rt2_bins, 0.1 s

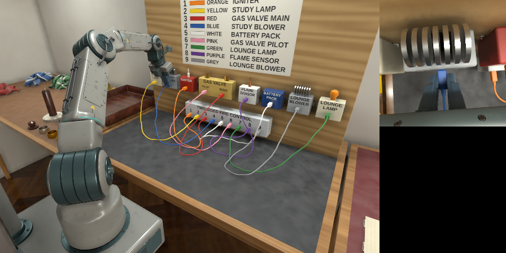R 723 302 193, 41 -1 -91, 0 -100 1, 12. Base. Camera -131 -440 528, 72 52 -46, 57 -82 -3

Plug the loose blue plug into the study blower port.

0 128 128 128 129 128 129 205 128 128 128
